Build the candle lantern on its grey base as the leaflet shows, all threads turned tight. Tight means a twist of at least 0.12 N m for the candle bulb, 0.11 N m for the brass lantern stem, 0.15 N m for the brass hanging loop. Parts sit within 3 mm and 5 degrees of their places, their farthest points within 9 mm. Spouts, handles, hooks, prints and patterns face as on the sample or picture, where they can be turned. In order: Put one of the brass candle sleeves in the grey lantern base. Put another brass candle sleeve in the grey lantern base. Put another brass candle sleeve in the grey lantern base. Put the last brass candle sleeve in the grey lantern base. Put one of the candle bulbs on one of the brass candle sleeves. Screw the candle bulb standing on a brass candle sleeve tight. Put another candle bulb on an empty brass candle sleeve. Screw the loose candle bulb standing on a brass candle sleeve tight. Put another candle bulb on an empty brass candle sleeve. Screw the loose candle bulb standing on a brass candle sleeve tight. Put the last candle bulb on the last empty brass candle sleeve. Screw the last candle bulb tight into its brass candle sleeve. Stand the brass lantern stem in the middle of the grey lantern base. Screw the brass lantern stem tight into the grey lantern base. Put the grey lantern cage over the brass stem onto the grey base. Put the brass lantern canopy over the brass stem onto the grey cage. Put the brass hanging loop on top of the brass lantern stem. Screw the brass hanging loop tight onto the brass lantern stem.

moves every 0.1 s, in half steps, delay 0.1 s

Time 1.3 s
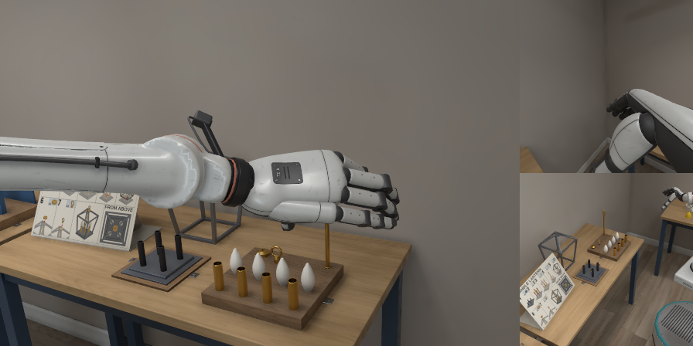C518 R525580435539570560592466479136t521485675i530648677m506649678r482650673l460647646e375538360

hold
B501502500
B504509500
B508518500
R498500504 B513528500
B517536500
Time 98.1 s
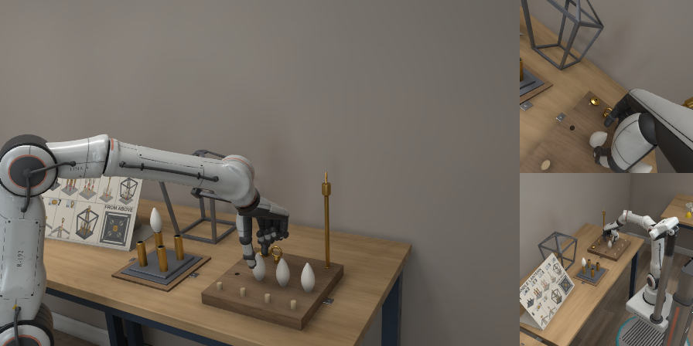C518 R490656544499600499545501589030t521531676i521602678m509562605r486557594l469555585e388567472

R498512500t501504500i501496500
R498526498
R500532498i500496500
R500526498t500503500i499496500
R498516498i499496500
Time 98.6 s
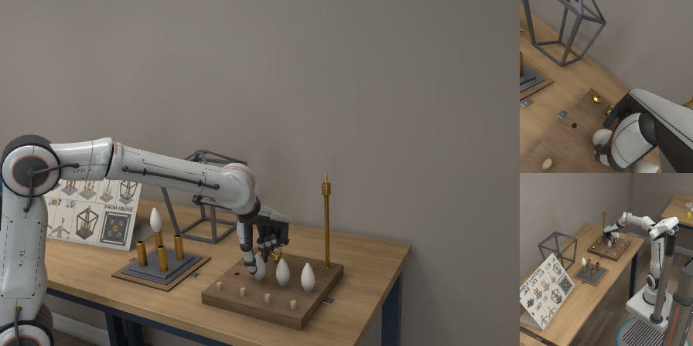C518 R490661544499600499545501589024t521535676i522599678m509562605r486557594l469555585e389567473

R498508498t500503500i500495500
Rt500503500i500495500
Ri500495500
R500498500t500503500i500495500
Rt500503500i500495500
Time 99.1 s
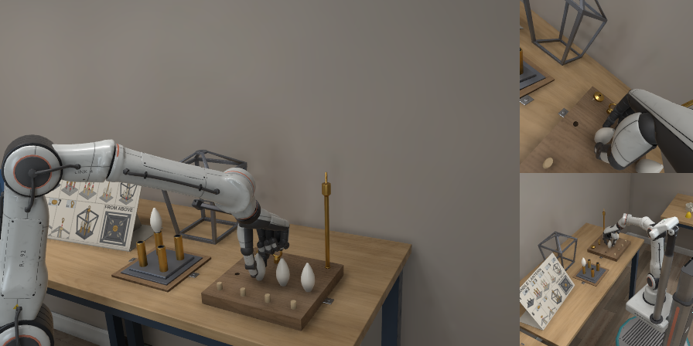C518 R490663544499600500545501589017t522539676i522592678m509562605r486557594l469555585e390567473

Rt500499500i500498499
Rt500504499i500495498m500500499r500500499l501500498
Rt500509498i501491497m500499495r500500496l501501496
Rt501513497i501489497
R498494498m500500495r500500496l501501496
R496472500m500500495r500500496l501501496
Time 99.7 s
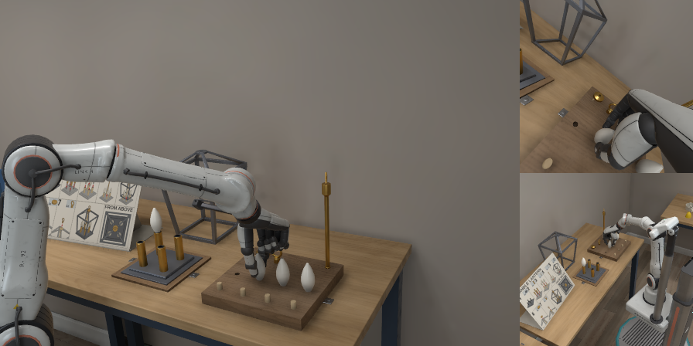C518 R490663544499600499545501589015t521539676i522590677m509561601r486557590l470556581e390567473

R488448504500498500500r500500496
R468432512500488500500m500500496r500501496l500501497
R446430519500478500500m500500496r500501496l500501497
R430430527500474500500
R422438529500472502500m500500496r499501496l500501497
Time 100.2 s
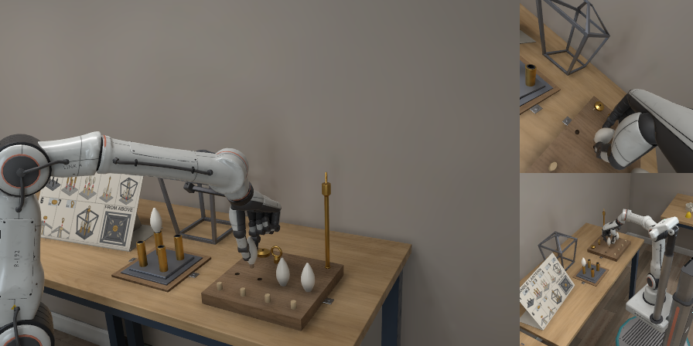C518 R483650547500600500537500593015t522540676i522590677m509562595r486558585l470558576e384566471

R420454531500468502500
R422470529500466502500m500501497r499501497l500501498
R420486531500464504500m500502498r500502498
R416494533500464504500
R414498533500464502500
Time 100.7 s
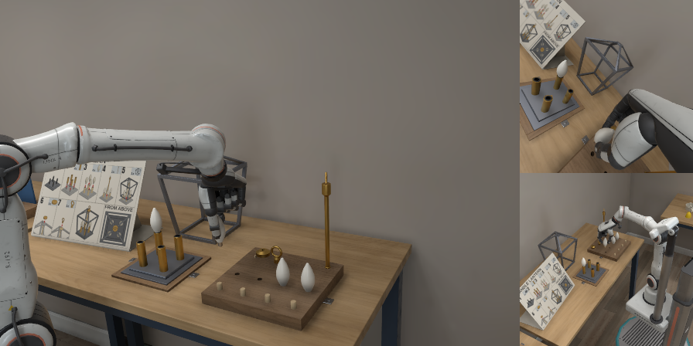C518 R462639555501600499508501600015t522540676i522590677m509563590r486559580l469559573e376565468

R409500535500462502500m500501499r499502499
R407500535500462504500
R409500535500462504500
R411500535500462502500
R411500535500462502500
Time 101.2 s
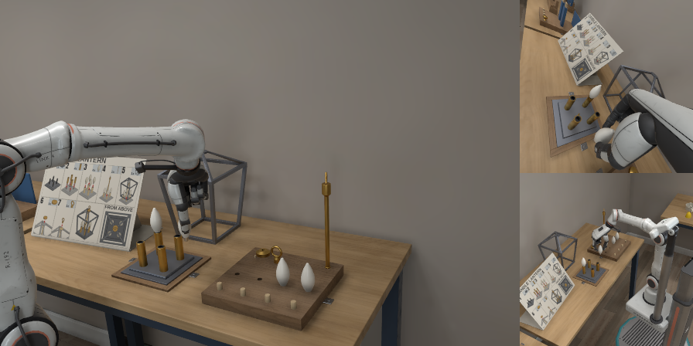C518 R438638565501600499473501596016t522540676i522590677m509564589r485561579l469559573e374565467

R418500529500462504500
R428500527500464504500
R428502527500468504500
R424502529500474504500
R434504525500478502500
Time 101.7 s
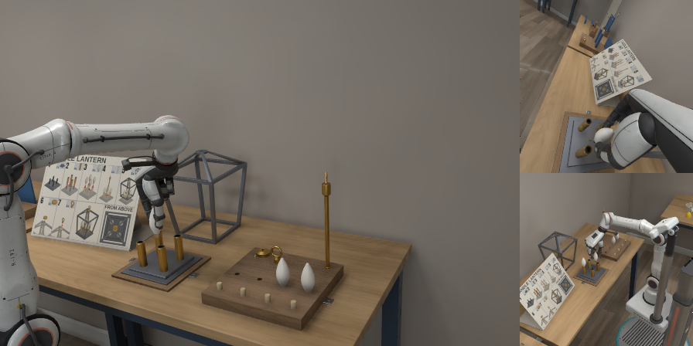C518 R416639573501600498443502582016t522540676i522590677m509564589r485561579l469559573e374565469

R450504517500482502500
R470512510502488502500
R484520506502494502500
R494514500
R498504498
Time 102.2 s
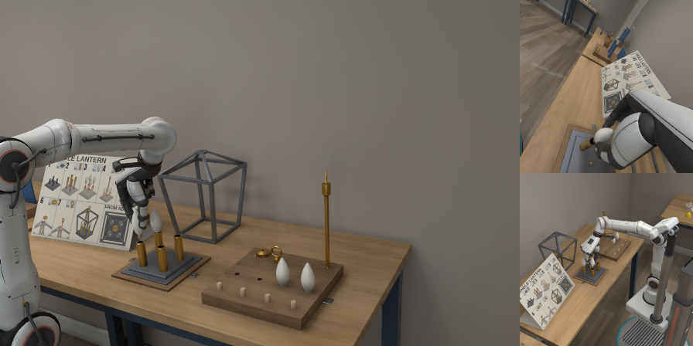C518 R404642578501600498431502573016t522540676i522590677m509564589r485561579l469559573e375565472

hold
hold
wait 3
R502500498
hold
hold
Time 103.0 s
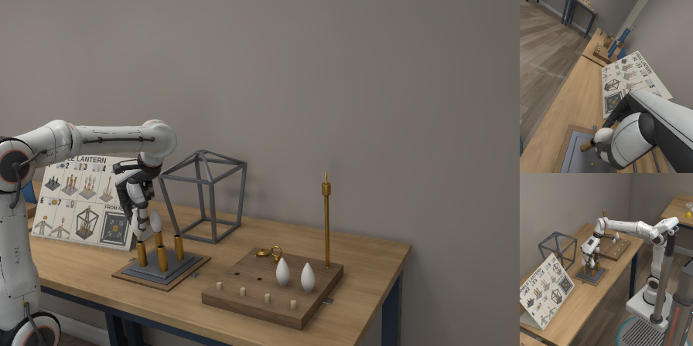C518 R404642578501600498432501573016t522540676i522590677m509564589r485561579l469559573e375565472

hold
R500498496
hold
R502502496
R502508496
R500510496
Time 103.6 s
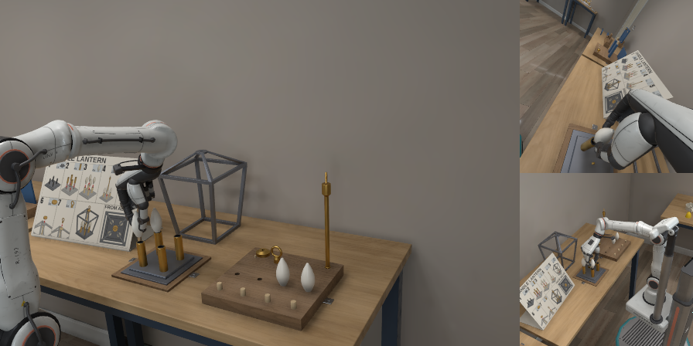C518 R404643577501600498432501573016t522540676i522590677m509564589r485561579l469559573e375565471

R500510498
R500510498
R500508498
hold
R500498498
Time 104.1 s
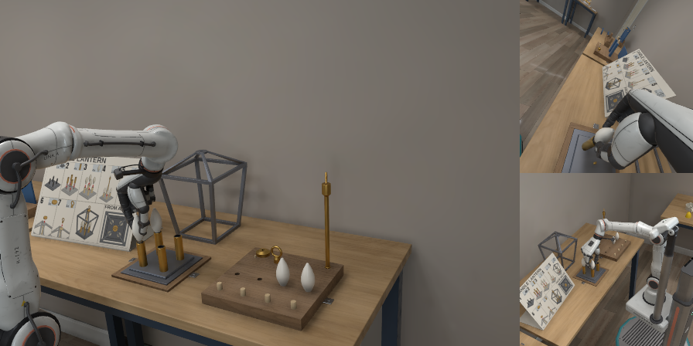C518 R404645577501600498432502573016t521540676i521590678m509564589r485561579l469559573e375565472

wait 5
Rt501512497i502488497m500500501r500500501l500500501
Rt500500499i500500499m500500502r500499502l500499502
Rt499495500i500505500m500499504r500499503l501499503
Rt495496500i505504500m500499504r500499503l501499503
Rt487500500i513500500m500500504r500500503
Rt481506500i518494500r500500502l501500502
Rt482510500i516491500m500500502r500500502l501500502
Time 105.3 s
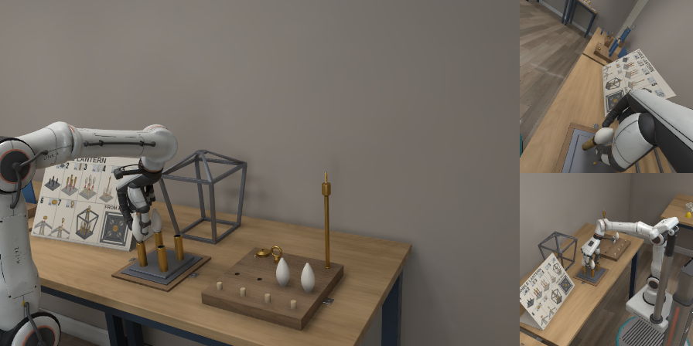C518 R404645577501600498432501573021t516537676i527594678m509563593r486560583l469558576e375565472

Rt492510500i508490500m500500502
Rt503512500i499489499r500499502
Rt510513499i493486497m500500502l500500501
Rt512509500i493490497
hold
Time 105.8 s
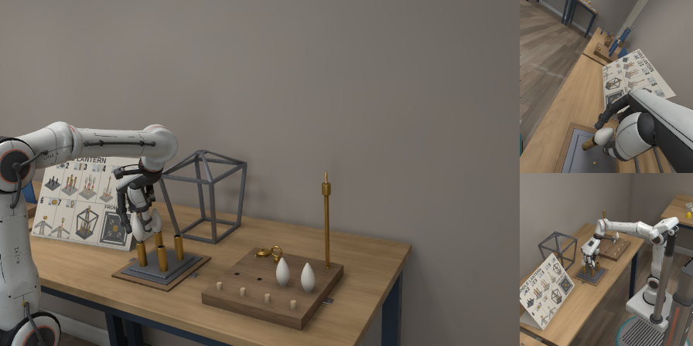C518 R404645577501600498432501573002t502549676i541581678m509564596r486559586l469558578e375565472

Rt512507499i494492496l501500501
Rt513508498i493492496r500500501
Rt514508497i492492496m500500501
Rt515509497i491491496
Rt515510497i491490496
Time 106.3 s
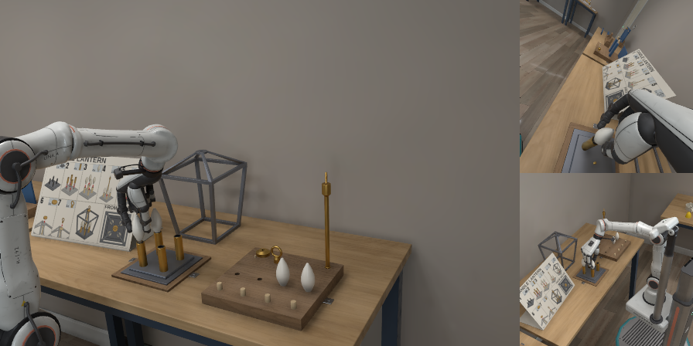C518 R404645577501600498432501573009t507545676i535586678m509564597r486559587l469558579e375565472

Rt514512496i492489496
Rt513514496i495488496
Rt505500499i496501499
Rt503498500i499503500
Rt501496500i499505500
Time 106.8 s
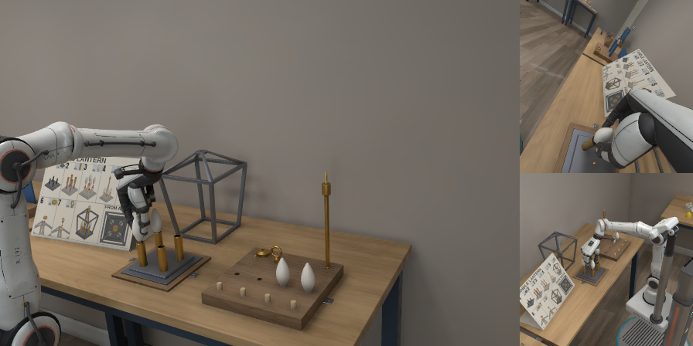C518 R404645577500600499432501573016t520540676i522590678m509564598r486559588l469558580e375565472

R500498496t498497500i502504500
Rt490499500i509501500
Rt483505500i517495500
Rt481509500i518491500
Rt488510499i512490499
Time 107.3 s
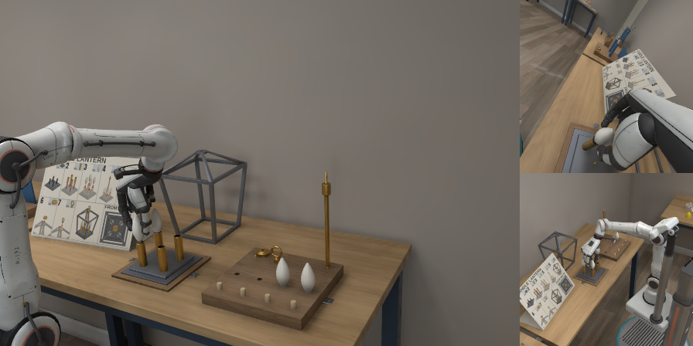C518 R404645577500600498432501573020t511537676i532593678m509564598r486559588l469558580e375565472

R500500498t498511499i502490498
Rt508513499i495488497
Rt510513499i492487497
Rt511508500i494491498
Rt512507499i494492497
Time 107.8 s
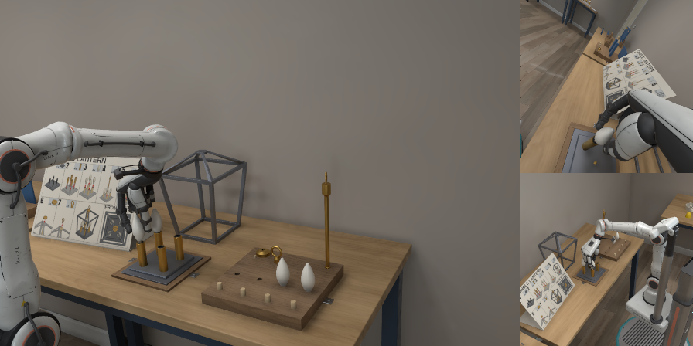C518 R404645577500600498432501573002t502549676i540581677m509564598r486559588l469558580e375565472

Rt513507499i494493497
Rt514508498i493493496
Rt515509497i492492496
Rt515510497i491492496
Rt515511496i491490496
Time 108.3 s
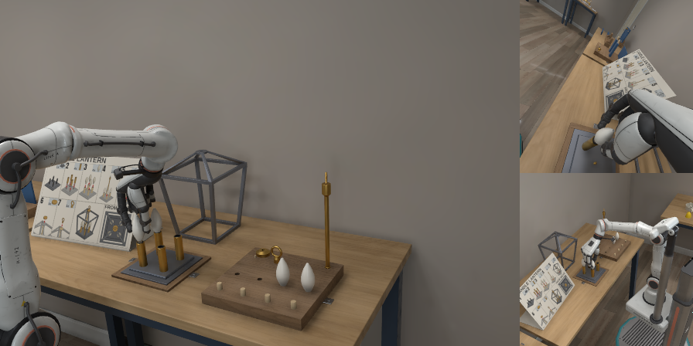C518 R404645577500600498432501573010t508544676i534586678m509564598r486559588l469558580e375565472

Rt514513496i493489496
hold
Rt503499499i497502500
Rt501496499i499505500
Rt499495499i500505500
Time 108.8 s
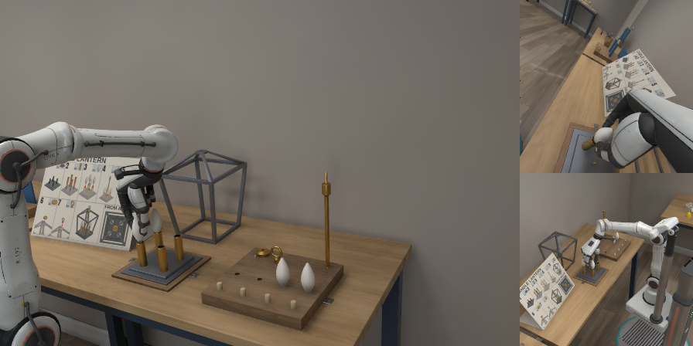C518 R404646577500600499432501573016t521540676i522590677m509564598r486559588l469558580e375565472

Rt493497500i506502500
Rt486502500i514498500
Rt481508500i518492500
Rt484510500i515491500
Rt494511500i506490499
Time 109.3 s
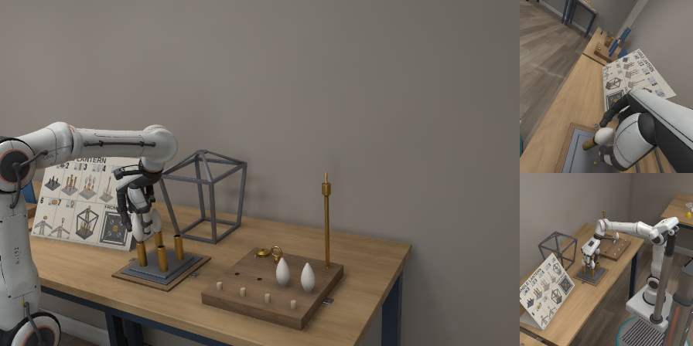C518 R404646577500600498432501573015t504541676i539590678m509564598r486559588l469558580e375565472

Rt504512500i497488498
Rt510514499i493486497
Rt512508500i494491498
hold
Rt513507499i494493497
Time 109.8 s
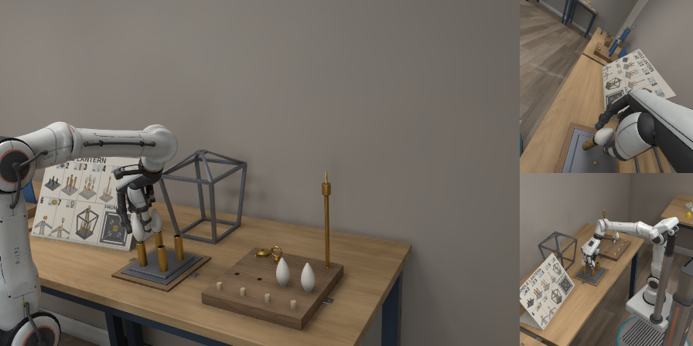C518 R404645577501600499432501573003t503549676i539581678m509564598r486559588l469558580e375565472

Rt513508498i493493496
Rt514508497i491493496
Rt515509497i491492496
Rt515510496i492490496
Rt514512496i493489496
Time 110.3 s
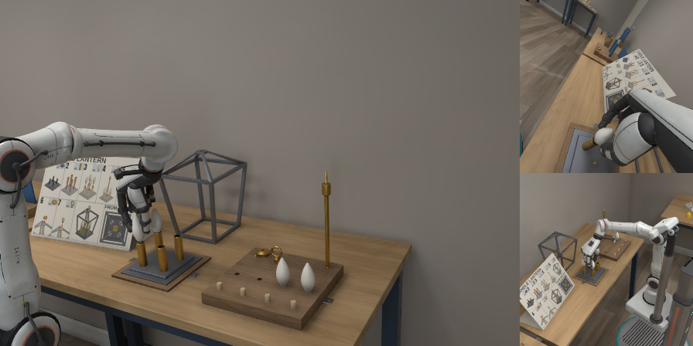C518 R404645577500600498432501573011t510543676i531587678m509564598r486559588l469558580e375565472

Rt512514496i495488496
Rt505500500i496501500
Rt502497500i498504500
Rt501495500i500505500
R500500498t497497500i504503500
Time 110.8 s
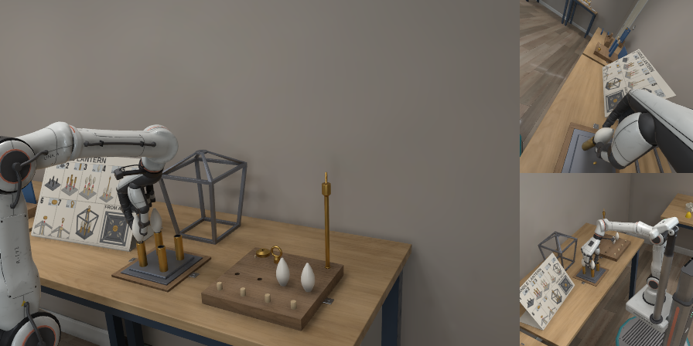C518 R404645577500600499432501573018t521539676i522592678m510564598r486559588l469558580e375565472

Rt489500500i511500500
Rt482506500i517494500
Rt481510500i517491500
Rt489510499i509490499
Rt500511499i500489498
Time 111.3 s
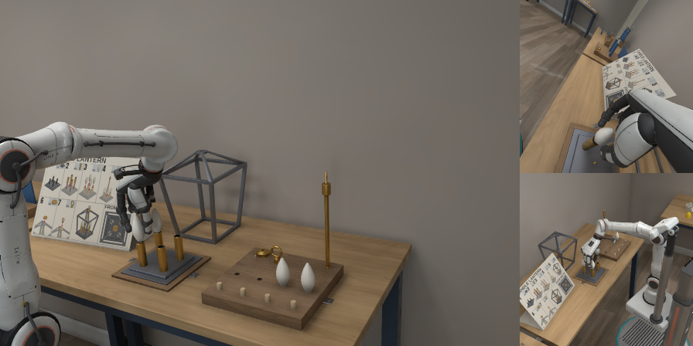C518 R404646577500600498432501573014t503541677i539589678m509564598r486559588l469558580e375565472

Rt509513499i494487497
Rt511513499i493487497
Rt511508500i494492498
Rt512507499i494492497
Rt513507498i493493496
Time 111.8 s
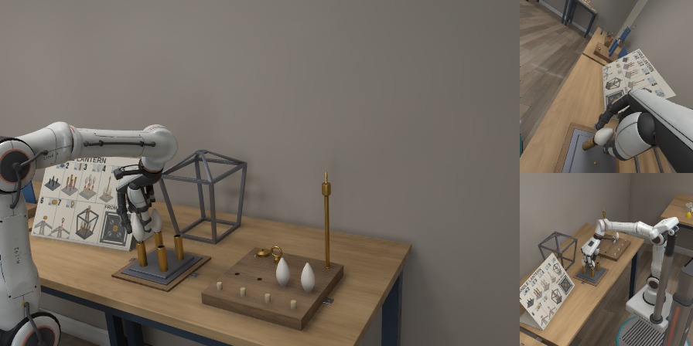C518 R404645577500600498432501573002t502549676i539581678m509564598r486559588l469558580e375565472

Rt514507498i492493496
Rt515508497i492492496
Rt515510497i492491496
Rt515512496i493489496
Rt513513496i494488496
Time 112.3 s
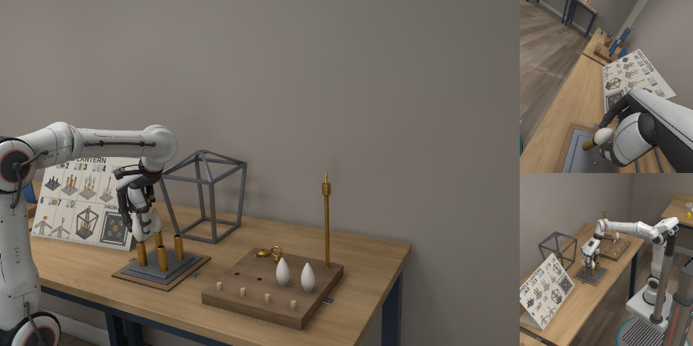C518 R404646577500600499432501573013t514541676i528589678m509564598r486559588l469558580e375565472

Rt510514496
Rt503498500i497503500
Rt501495500i499505500
Rt499496500i501505500
Rt492498500i508502500
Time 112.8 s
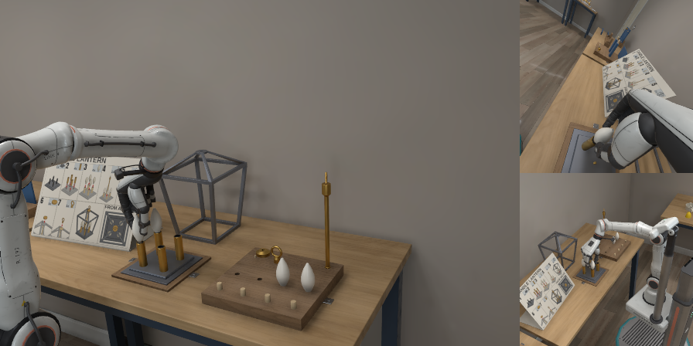C518 R404646577500600499432501573018t521539676i522592678m510564598r486559588l469558580e375565472

Rt484504500i515497500
Rt480509500i518492500
Rt486510499i513490499
Rt496511499i504490499
Rt506512499i496488498
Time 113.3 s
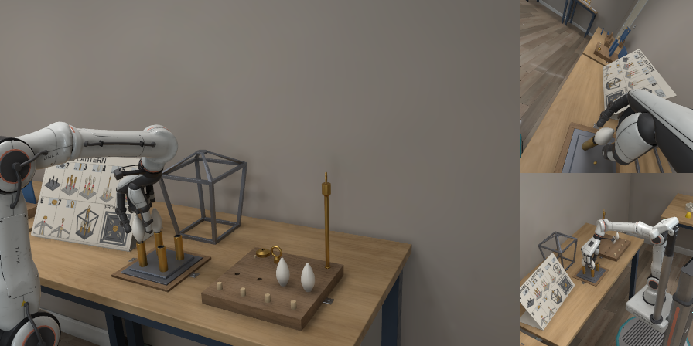C518 R404646577501600498432501573011t501544676i542587678m509564598r486559588l469558580e375565472

Rt511513499i493487497
Rt511508500i494491498
R500500498t511507499i494492497
Rt513507499i494493497
Rt514507498i493493496
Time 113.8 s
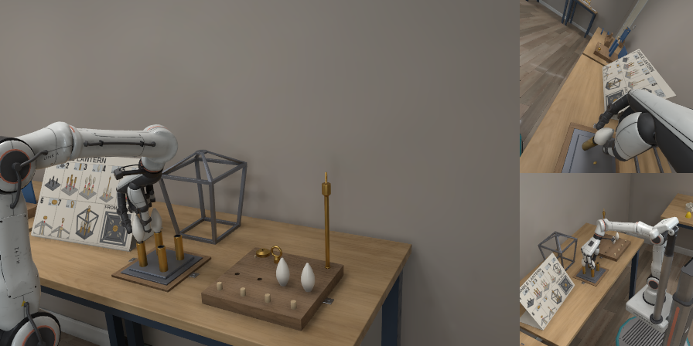C518 R404645577500600499432501573004t504547676i538582678m509564598r486559588l469558580e375565472

Rt514508498i492492496
Rt515509497i491492496
Rt515511496i492490496
Rt514512496i493489496
Rt512514496
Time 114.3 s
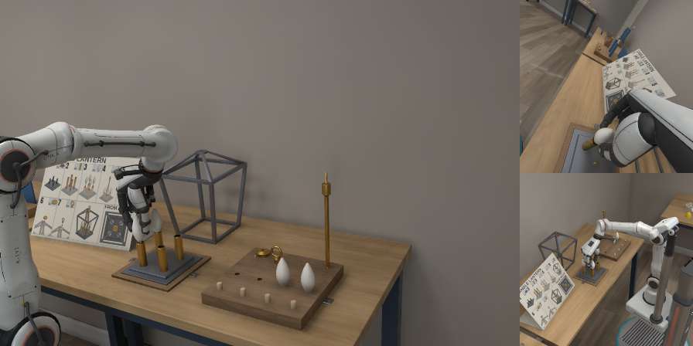C518 R404646577500600499432501573014t515541676i526589678m509564598r486559588l469558580e375565472

Rt504499500i496502500
Rt502496500i499504500
Rt501495500i500505500
Rt495497500i505503500
Rt487502500i512499500
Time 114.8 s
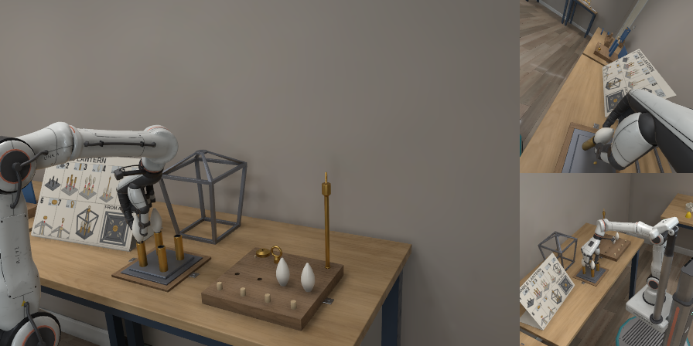C518 R404646577500600498432501573020t521537676i522593678m510564598r486559588l469558580e375565472

Rt481507500i518493500
Rt482510500i516490500
Rt492510499i508490499
Rt503512499i499489498
Rt510514499i493487497
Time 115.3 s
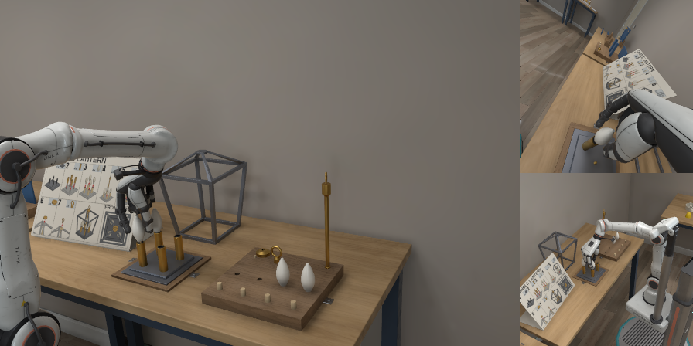C518 R404646577501600498432501573008t499545676i543585678m509564598r486559588l469558580e375565472

Rt512509500
Ri494492497
Rt512507499i494492497
Rt513507498i493493496
Rt514508497i492493496
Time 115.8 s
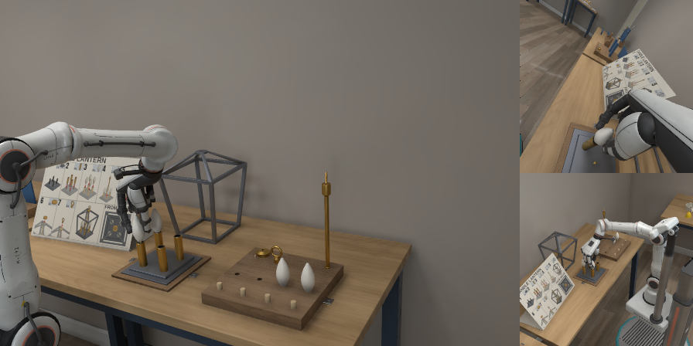C518 R404646577501600499432501573004t504548677i539582678m509564598r486559588l469558580e375565472

Rt515509497i491492496
Rt515510496i491491496
Rt514512496i492489496
Rt512513496i495488496
Rt505500500i496501500
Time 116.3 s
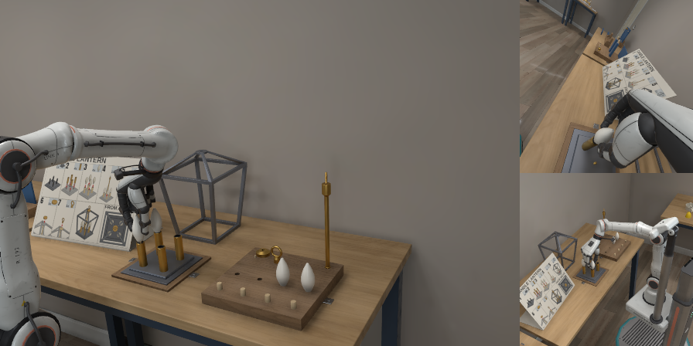C518 R404646577500600499432501573014t517541676i526589678m509564598r486559588l469558580e375565472

Rt502498500i498503500
Rt501495500i499505500
Rt498496500i502504500
R500500498t490499500i509501500
Rt483505500i517496500
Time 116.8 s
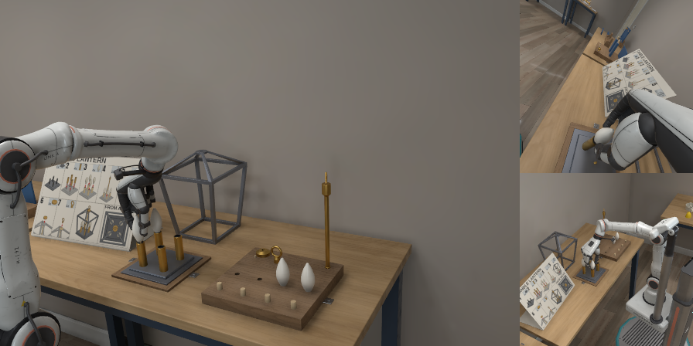C518 R404646577500600498432501573022t520536676i523595678m509564598r486559588l469558580e375565472

Rt481510500i518491500
Rt488511499i512490499
Rt498511499i502489499
Rt508513499i495488497
Rt510513499i492487497
